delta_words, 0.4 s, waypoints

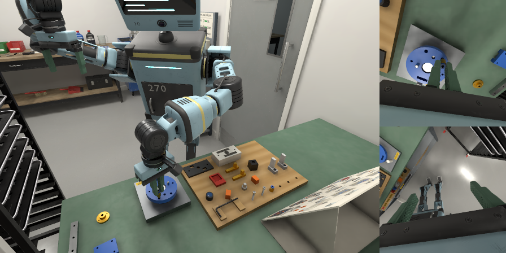R -428 193 693, 0 100 0, -98 0 19, 110. L -103 504 430, 0 100 -1, -76 -1 -65, 11. Base. Camera 603, 0 53 85, 100 0 0

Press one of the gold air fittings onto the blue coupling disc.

R right 0 L down 8 close 10
